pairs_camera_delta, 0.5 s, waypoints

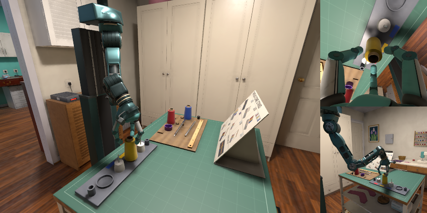R -129 137 640, 0 95 32, -84 -18 51, 60, tips 0 -38 153, 33 19 153, -33 19 153. Base. Camera 452, 0 -95 -32

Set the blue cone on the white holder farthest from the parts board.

position x=+55 y=-62 z=+27 rotation rx=+0.1 ry=-8.3 rz=-2.9 grip=+2 thumb thumb_x=+0 thumb_y=+0 thumb_z=+0 index index_x=+1 index_y=+1 index_z=+0 middle middle_x=-1 middle_y=+0 middle_z=+0 | base forward=+0 left=+0 turn_left=+0.0
